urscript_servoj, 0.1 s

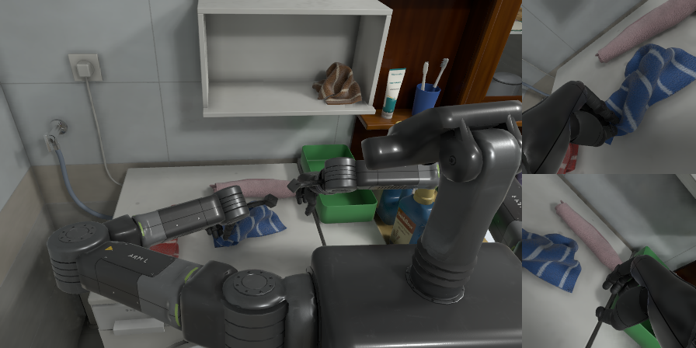R joints 91 14 -94 99 46 -74 79, 509 61 106, 10 2 -99, 96 24 10, 29, tips 15 25 125, 21 68 126, 4 69 125, -12 70 122, -28 71 109. L joints 76 64 -86 123 38 -76 81, 461 275 54, 4 1 -100, -97 -25 -5, 0, tips 12 -38 125, 22 -50 126, 3 -52 127, -13 -47 122, -28 -49 109. Torso joints 292. Base. Camera -301 249 786, 81 -7 -58, -6 -100 3
servoj([1.5916, 0.2453, -1.6480, 1.7256, 0.8014, -1.2891, 1.3724]) # right
rq_move(178) # right
set_thumb([0.015, 0.025, 0.125]) # right
set_index([0.021, 0.068, 0.126]) # right
set_middle([0.004, 0.069, 0.125]) # right
set_ring([-0.012, 0.070, 0.122]) # right
set_little([-0.028, 0.071, 0.109]) # right
servoj([1.3281, 1.1151, -1.5095, 2.1517, 0.6712, -1.3289, 1.4177]) # left
rq_move(255) # left
set_thumb([0.012, -0.038, 0.125]) # left
set_index([0.022, -0.050, 0.126]) # left
set_middle([0.003, -0.052, 0.127]) # left
set_ring([-0.013, -0.047, 0.122]) # left
set_little([-0.028, -0.049, 0.109]) # left
set_torso([0.292])
set_base([0.000, 0.000, 0.0000])

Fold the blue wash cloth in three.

servoj([1.5634, 0.1801, -1.6645, 1.6274, 0.7965, -1.2499, 1.3648]) # right
rq_move(179) # right
set_little([-0.028, 0.072, 0.109]) # right
servoj([1.3334, 1.1738, -1.5103, 2.1246, 0.7169, -1.1884, 1.2701]) # left
set_thumb([0.017, -0.064, 0.114]) # left
set_index([0.020, -0.036, 0.120]) # left
set_middle([0.004, -0.043, 0.122]) # left
set_base([0.000, 0.000, -0.0002])
